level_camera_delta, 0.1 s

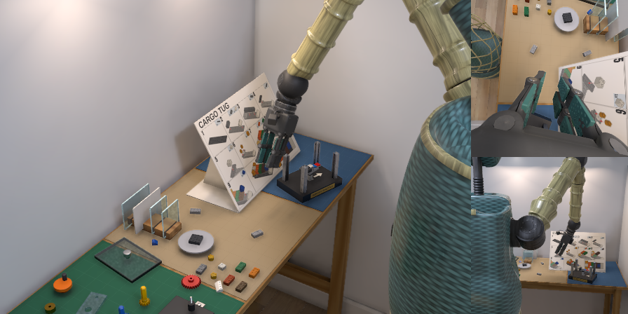R 94 950 1564, -29 91 -30, -71 1 71, 26. Base. Camera 1116, 0 52 86, 100 0 0

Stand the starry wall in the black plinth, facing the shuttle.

R457497466496496505500 B500500500
